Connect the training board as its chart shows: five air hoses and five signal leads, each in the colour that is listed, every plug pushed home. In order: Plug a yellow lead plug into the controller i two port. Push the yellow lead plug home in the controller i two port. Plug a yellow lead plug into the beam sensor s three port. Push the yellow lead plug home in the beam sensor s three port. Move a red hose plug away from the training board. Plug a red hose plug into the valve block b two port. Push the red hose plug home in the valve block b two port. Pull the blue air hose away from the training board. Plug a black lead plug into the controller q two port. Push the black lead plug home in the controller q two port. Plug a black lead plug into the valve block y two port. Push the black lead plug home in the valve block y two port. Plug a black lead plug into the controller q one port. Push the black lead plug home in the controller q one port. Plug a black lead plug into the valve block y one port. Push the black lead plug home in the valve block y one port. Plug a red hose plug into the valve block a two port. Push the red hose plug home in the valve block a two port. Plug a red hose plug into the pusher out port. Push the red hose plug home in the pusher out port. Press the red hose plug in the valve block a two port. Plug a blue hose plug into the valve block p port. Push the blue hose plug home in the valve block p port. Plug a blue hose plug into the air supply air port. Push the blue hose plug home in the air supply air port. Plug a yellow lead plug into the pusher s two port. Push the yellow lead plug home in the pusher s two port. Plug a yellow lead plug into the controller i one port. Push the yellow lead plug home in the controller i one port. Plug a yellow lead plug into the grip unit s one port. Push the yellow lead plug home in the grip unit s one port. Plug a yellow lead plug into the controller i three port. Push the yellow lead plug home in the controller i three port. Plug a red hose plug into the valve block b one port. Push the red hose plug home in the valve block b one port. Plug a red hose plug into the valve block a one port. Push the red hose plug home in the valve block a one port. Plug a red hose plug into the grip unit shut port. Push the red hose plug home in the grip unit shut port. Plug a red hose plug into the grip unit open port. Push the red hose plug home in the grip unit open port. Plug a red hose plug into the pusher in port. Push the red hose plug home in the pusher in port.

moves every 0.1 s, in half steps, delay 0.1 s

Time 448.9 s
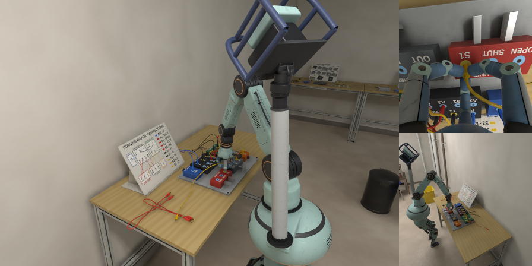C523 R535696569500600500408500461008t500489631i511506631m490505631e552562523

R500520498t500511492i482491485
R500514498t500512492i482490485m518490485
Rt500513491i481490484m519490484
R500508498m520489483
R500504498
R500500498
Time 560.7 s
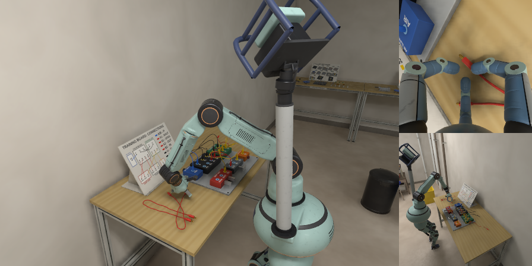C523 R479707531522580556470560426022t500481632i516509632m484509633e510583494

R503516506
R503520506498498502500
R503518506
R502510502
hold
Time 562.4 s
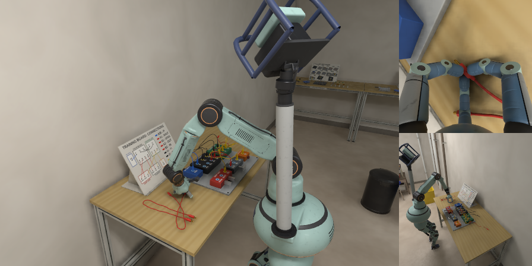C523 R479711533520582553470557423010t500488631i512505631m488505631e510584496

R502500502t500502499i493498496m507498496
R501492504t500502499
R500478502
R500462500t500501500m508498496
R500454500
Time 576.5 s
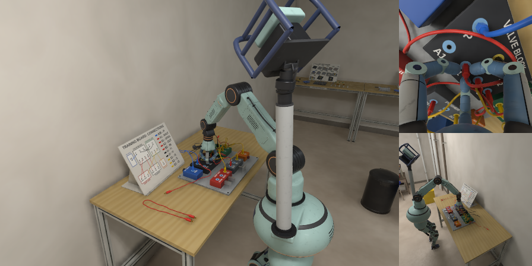C523 R511696594500600500511500599022t500480633i516509633m483509632e545575539

R500478500500488500500t500499500m496503501
R500468502500486500500i503502500
R500454502500490500500m501500500
R500440500500494500500m502499500
R500432500
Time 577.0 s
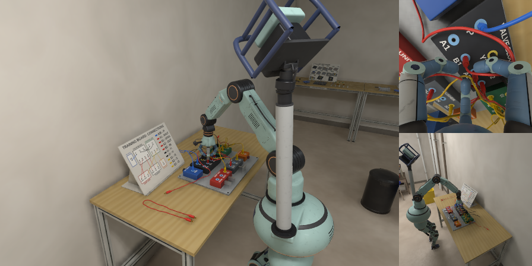C523 R511686594500600500501500600028t500479633i520511633m481511633e547570536

R500430500i499500500
R500452500i498499500
R500482500
Ri498499500
hold
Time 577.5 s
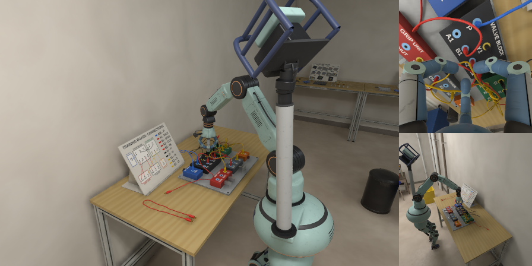C523 R511676594500600500501500600026t500479633i519511633m482511633e550565532

Rt500502500i498499500m502499500
R497500490497490496500t500502499i498498498m503498498
R491500475495476489500t500501500i499499500m501499500
R479500447494466485500t500501499i497498499m503498499
R469498415490462485500t500500501i500500501m500500501
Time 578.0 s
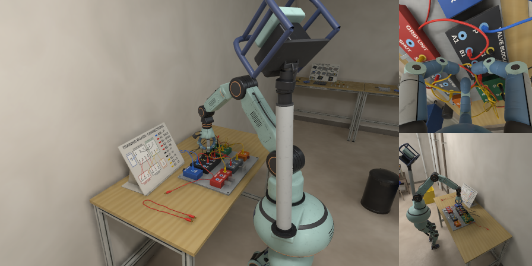C523 R510676590505600498489503599022t500481632i517509632m484510632e548566531

R464500394488462484500
R461500386488466484500
R459500382490470487500
R460500380487472488500
R461500382487474490500
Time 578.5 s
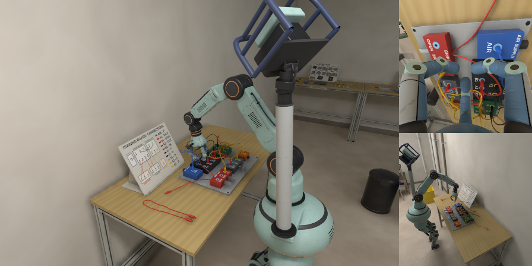C523 R500676560521598493459515590022t500481633i516509633m484509633e541563520

R461500382487474490500
R460500380487474490500
R459504382485476490500
R461508384485476490500
R461514384485476490500
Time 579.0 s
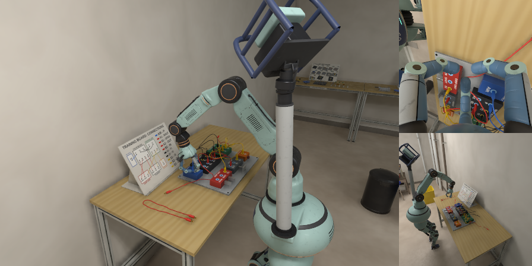C523 R489676524533594489439531573022t500481633i517509633m484509633e531564506

R459522382483474490500
R459530384481474489500
R462544390479474491500
R465556396477472491500
R471556417479474491500
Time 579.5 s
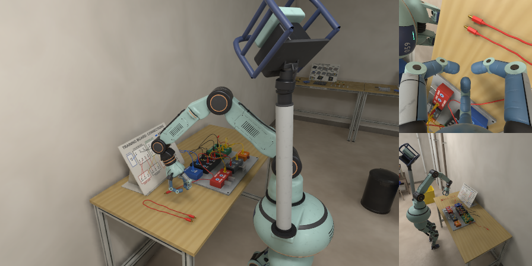C523 R479686494546587484427547549022t500481633i517509633m484509633e516575495

R481548447485480494500
R488556468484484496500
R491578475480482495500
R494566483486484496500
R497528494494494499500
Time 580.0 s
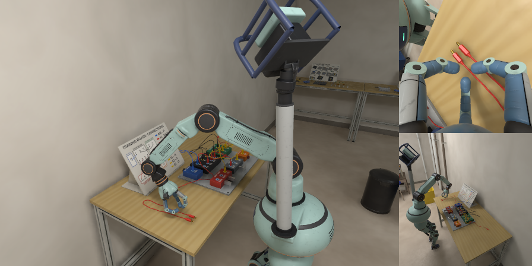C523 R475702484554582480423558528022t500481633i517509633m484509633e505591492

hold
hold
R511502495
R521508491502498500500
R528512488
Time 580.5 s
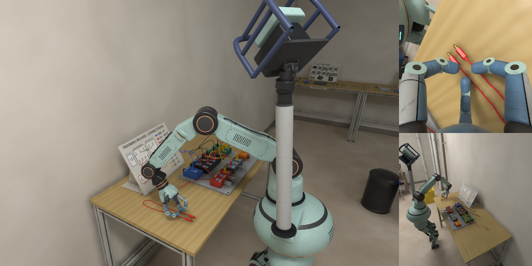C523 R477703483554582480423558528022t500481633i517509633m484509633e505591492

R530516488
R530520488
R526522489500498502500
R517518492
R509510495
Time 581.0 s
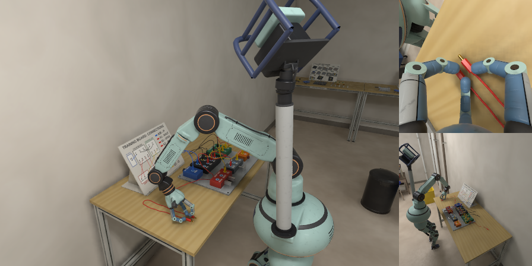C523 R485708480554582481422557527022t500481633i517509633m484509633e506589490

R506512497
R504516499m499500500
R504512499
hold
Rm498502502
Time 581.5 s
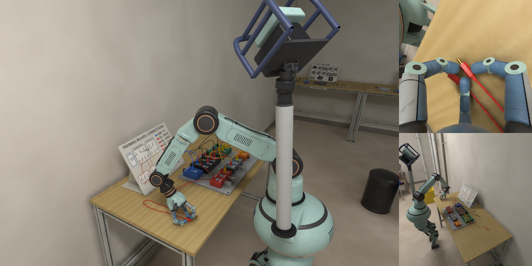C523 R485710479553583482422556527021t500481633i517509633m484508631e506590490

Rm498503502
hold
Rt500506500i496498500m503500502
R502504500m503499501
Rt500505499i495498500m503499501
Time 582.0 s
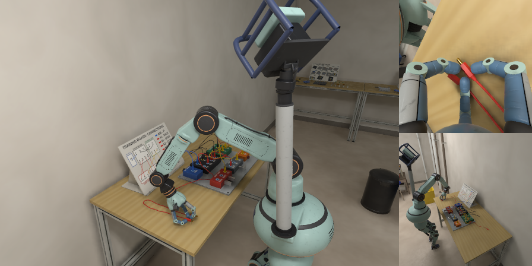C523 R485710479553583482422556527015t500485633i514508633m486507632e506590490

Rt500503500i496498500m504499501
R500506498t500501499i498499499m502500500
Rt500504498i496497497m505499498
R502506498t500506496i493496494m508498495
Ri493496495
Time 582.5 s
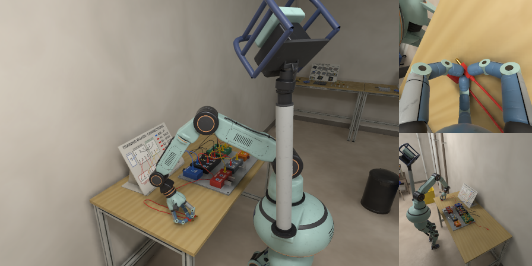C523 R485711479553583482422556527009t500489631i512506632m487505632e505590490

R502504498
hold
R502498498
R502490498t500501500
R502478498m508498496
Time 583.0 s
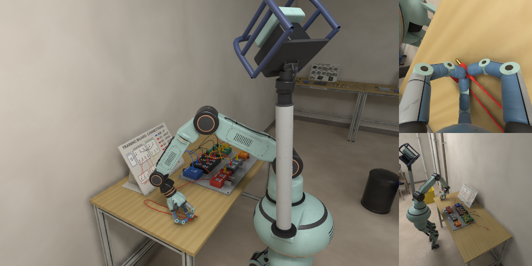C523 R485710479553583482422556527007t500492629i512505632m487505632e506590490

R500464500
R500454500
R500448500i493498496
R500454500t500500501m507499496
R500466500
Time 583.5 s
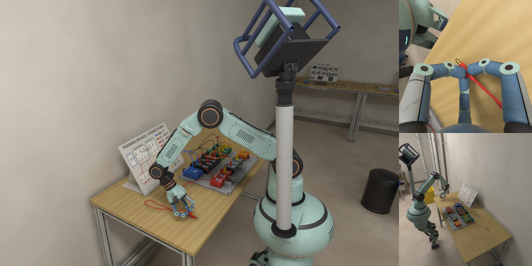C523 R486698479553583481422556527006t500492629i512505632m488505632e511582490

R500482500t500499501i494499497m505499497
R500492500500500498500t500498502i496499498m504500498
Ri496500498
Rm503501499
hold
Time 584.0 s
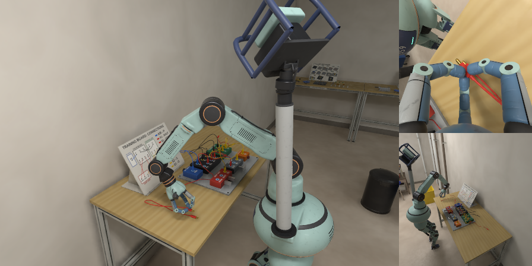C523 R486695479554582482422557527008t500491631i512505633m488505632e511580489

R500484500i497500498
R500456500i497499498
R500444500t500500499
R500450500
R500448500m502499499
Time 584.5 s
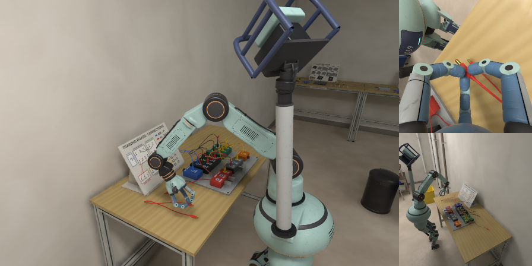C523 R486685479554582482422557527008t500491630i512505633m488506633e516575489

R500434500i498499499
R500442500t500500501i497500498m503500498
R500470500
Ri496499498m504500498
hold
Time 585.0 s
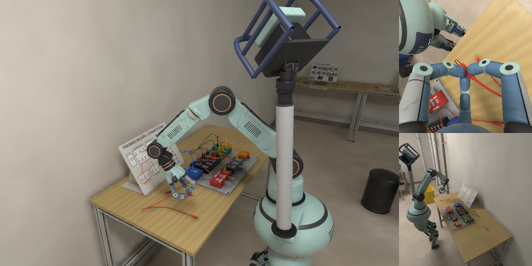C523 R486675479554582482422557527008t500491631i512506633m488506632e520569489

Rm504499498
B499501500
Rm503499498 B496506500
B490514500
B484522500
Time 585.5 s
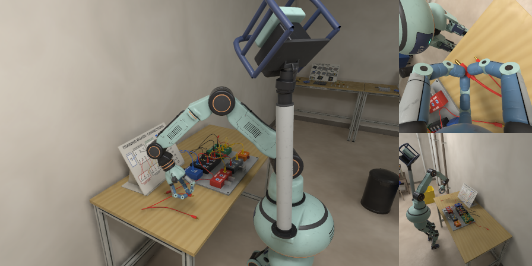C523 R486675477554582481422557527008t500490631i512506633m488506633e520569486

Ri497499498 B480527500
B477531501
B477531501
B478529500
B481526500
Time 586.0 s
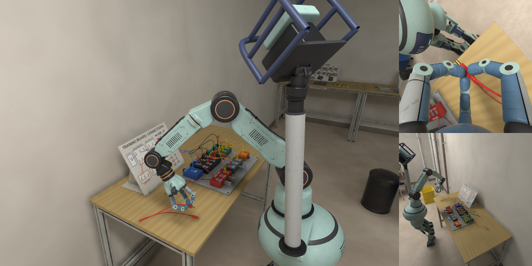C523 R487675456554582482422557527008t500490631i512505633m488506633e522569466

Rm503500499 B485520500
B491513500
hold
hold
hold
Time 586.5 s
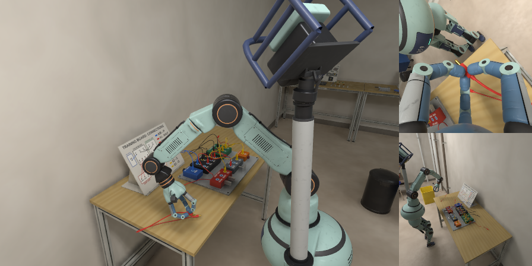C523 R488675449554582482422557527008t500490631i512505633m488506633e522569458

hold
hold
R500500498
Rt500500499
hold
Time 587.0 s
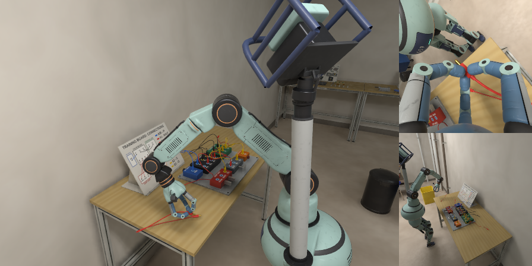C523 R488675449554582482422557527008t500490631i512505633m488506633e522569459

hold
Rt500500501i496499498m503499498
Ri497500498
R499500504500500502500
R501496522503500510500
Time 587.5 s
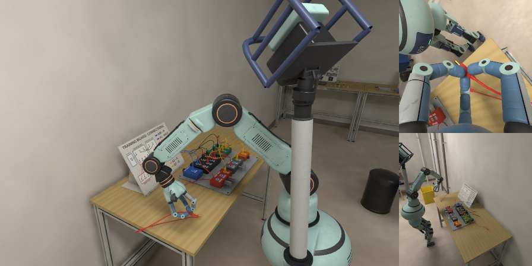C523 R488675449554582482422557527008t500491631i512505633m488506633e522569459

R502492547508500519500
R503488571510500528500i496499498
R502486587512498534500
R504486605513498538500
R506486620513498538500t500501500m504499498
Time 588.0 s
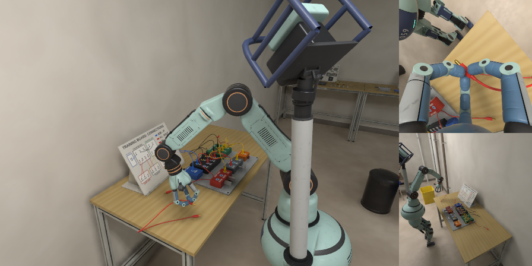C523 R487673466533594488411535530008t500491631i512505633m488506633e532561463

R511488627512498534500
R513490629510500530500m503499498
R513494627509500523500
R515496627509498519500t500499500i497499498
R515496627508498513500m502500499
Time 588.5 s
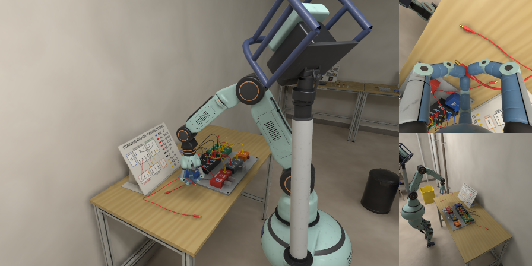C523 R490670501507600496405507531008t500491631i512506633m488506633e546554472

R517498627505500509500i498500498
R517500627503500506500i497500498
R517502629503498506500t500501500i496499498m503499498
R517502629505498509500t500502499i495498497m504498497
R519504630506500515500m505498497
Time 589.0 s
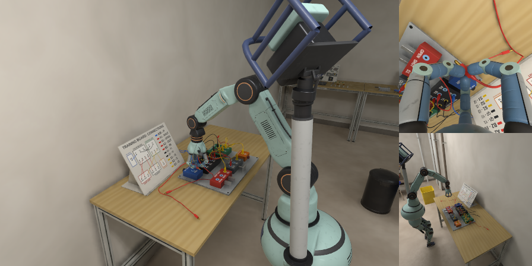C523 R495670539497600500405497530008t500491631i512506633m488506633e548559488

R522506624509500523500
R525508616512498530500
R521508596514498534500m504499498
R518508573511500536500t500500501i495499497
R515508554511500536500t500499501m503499498
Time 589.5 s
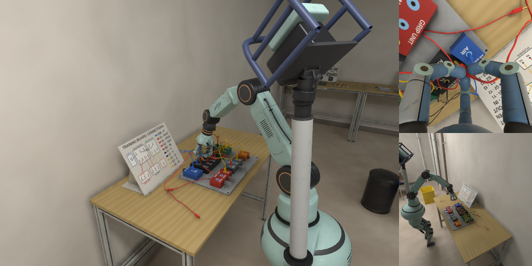C523 R499672566473596507408472528007t500492630i512505633m488506633e553562499

R513508538512500532500
R510510528510500528500i496500498
R509510519509500525500
R508510519507500525500m503500498
R508510517507500525500
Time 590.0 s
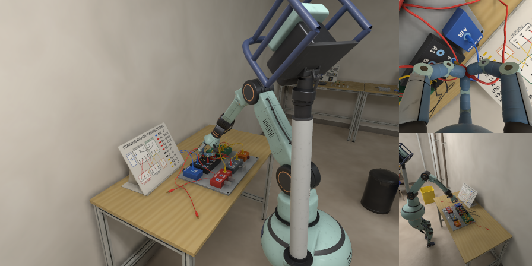C523 R502674575447583516420445524007t500491630i512505633m488506633e560564505

R508512517508500527500
R509516519510500530500
R511522522510500532500
R511526522510500534500m503499498
R508526519508500527500
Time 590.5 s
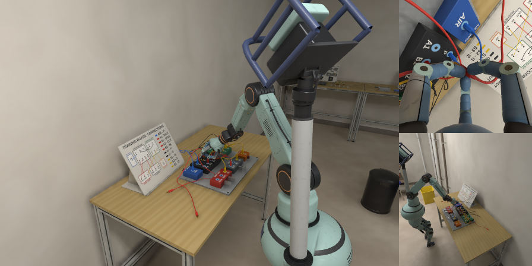C523 R504679581427564522439423519008t500491630i512505633m488507633e563571514

R504522513508500517500
R503530508505500511500m503498498
R503538506503500508500
R503540506t500500501
R503532504
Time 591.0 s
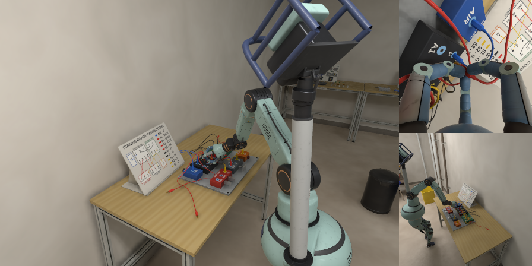C523 R505687584420555524447417515008t500491631i511505633m488507633e564579522

R502524502
R500516500
hold
hold
hold
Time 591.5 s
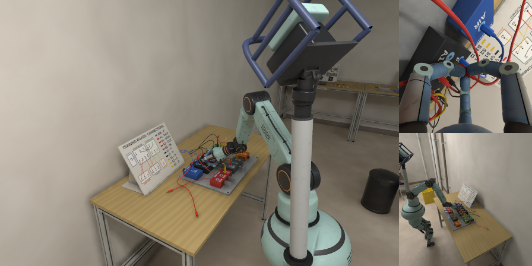C523 R505690584420555524447417515008t500491631i512505633m488506633e564582524

R500504500494500497500i497500498
R500508502489500494500
R500510502487500494500t500499501m503499499
R500508502488500496500
R500506502492502497500
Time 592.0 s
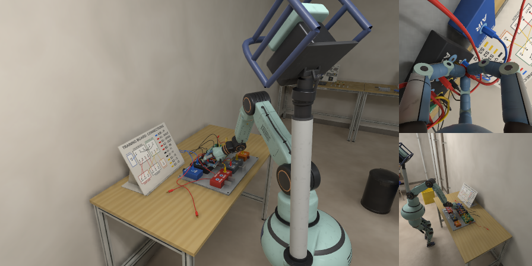C523 R505692584422560519444420522008t500490632i512505633m488507633e563583524

hold
hold
R498500500i497500499
R498500498
R498504498i498500499m502499498
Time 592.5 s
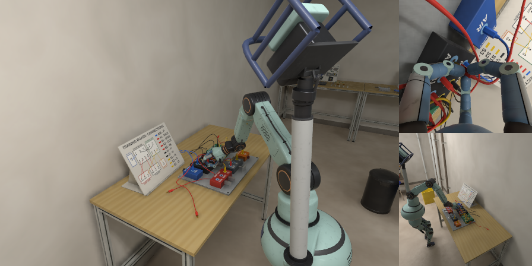C523 R505693584423561519443421524008t500490632i512505633m488507633e563583524

R498506500m502499499
R498508500
R500508500
hold
hold
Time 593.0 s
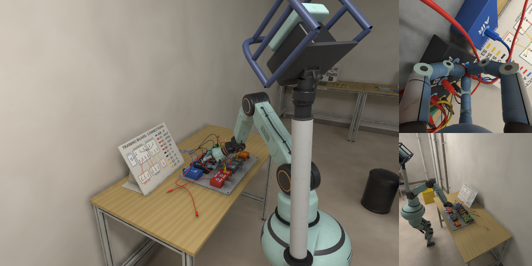C523 R505694584423561519443421524009t500490632i512505633m488508633e563584524

hold
R500504502
R500506502
R500506500m501498499
hold
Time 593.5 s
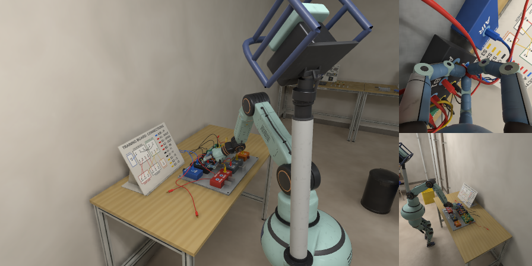C523 R505694584423561519443421524008t500491631i512505633m488508633e563584525

hold
R500502500496498485500t500502499i493497495m507495495
R502500500492498471500t500508495i485493489m514490489
R502498502491500462500t500513490i478489481m521486481
R502500502491502464500t500513489i476488478m523486478
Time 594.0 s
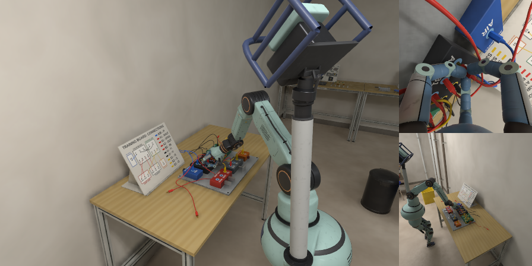C523 R505694584435575515430434526004t500496628i512505633m488507633e561580521

R502506502495502479500t500511492
R502510502497500492500t500507497i477489479m522487480
R504514501t500506498i475488476m523486477
R504516499t500503501i474488476m524487477
Rt500503501
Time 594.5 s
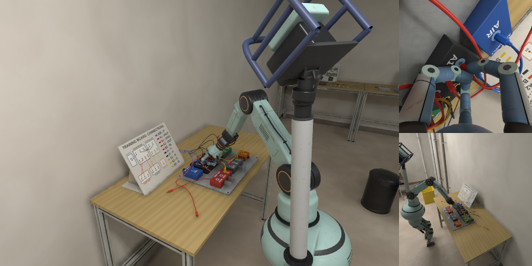C523 R505695584443581514424441528003t500503622i512504634m489506633e559580520

Rt500503501m524486477
hold
Rt500503500i473487475m525485476
hold
R504508499t500497503i480491482m518489483
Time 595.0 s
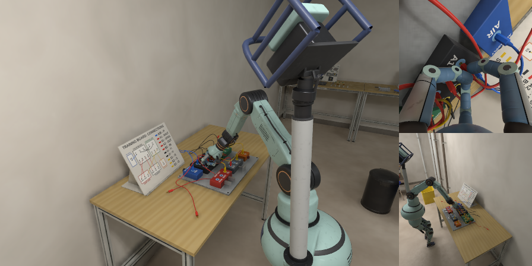C523 R505695584442581514424441528003t500504623i512504635m489507634e559580520

Rt500486508i493499492m505497493
R504506499t500480510i503505497m495502498
Rt500478510i505506498m494504499
R500502500499500496500t500484506i505507499m494504500
R498498500496500487500t500494501i503504500m495503500
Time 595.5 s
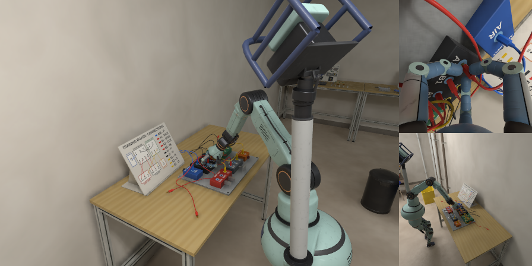C523 R506696584443581514424442528018t500483632i515508632m486509632e559580520

R494496501493500475500t500498500i501501500m495502500
R492496503491500464500t500501500m496501501
R491498505489500460500
R493498505489500458500
R493498505490500456500
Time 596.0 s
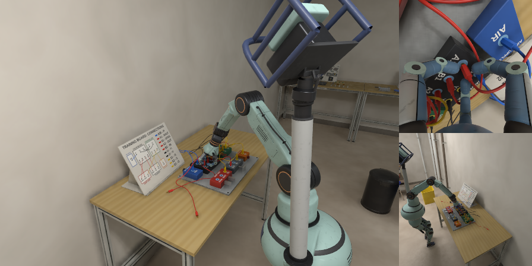C523 R505696584471596506410471532024t500480633i517510632m481510632e552582518

R493498505492500457500m500500501
R496500503493500463500
R496498501494500471500m501500501
R498498502496500483500
Rm502499500
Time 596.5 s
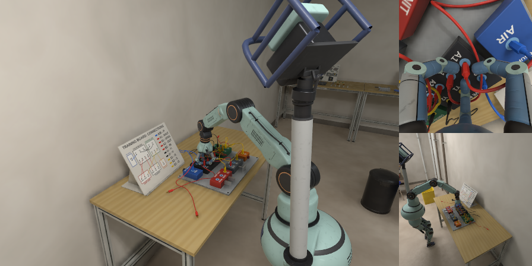C523 R505695585500600500406499533024t500480633i517510632m482510633e544590519

hold
hold
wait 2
Rt500505500i496498501m505497500
hold
Rt500505499i496497500m505497499
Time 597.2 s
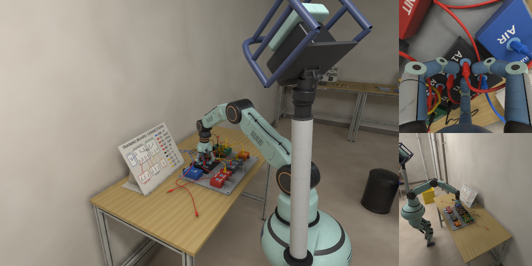C523 R505695585500600500406500533019t500483633i515509633m485508633e544591519

Rt500504500i495497500m505497500
Rt500504500i495497500m504498500
Rt500502500i498499500m501500500
Rt500505497i493496495m507496495
Rt500509494i488493490m512493490
